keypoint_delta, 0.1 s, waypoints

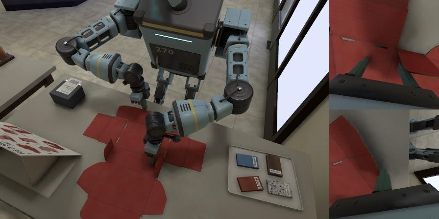R -69 738 653, 20 98 -6, 38 -2 92, 0. L -10 763 409, 0 100 0, -32 0 -95, 80. Base. Camera 778, 3 76 65, 100 -4 0

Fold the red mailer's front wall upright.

R483487489524493490521494491 L501512502496500497504499504 B500500500
